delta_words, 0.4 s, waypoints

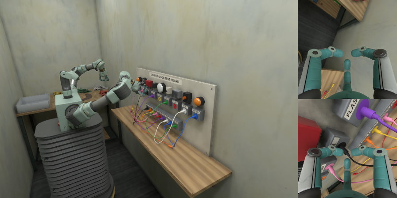R -50 399 1358, 63 70 35, -61 72 -34, 23, tips 0 -19 132, 17 10 133, -17 10 132. L -490 356 1814, 1 81 58, 2 -58 81, 23, tips 0 19 133, 16 -10 132, -17 -10 133. Base. Camera 640, -1 31 95, 100 4 0

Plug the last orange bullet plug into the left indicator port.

R left 28 up 24 near 22 cw 1 close 1t500499500i500500500m500500500 L right 0 tipaway 0 open 1t500501500i500500500m500500500 B500500500
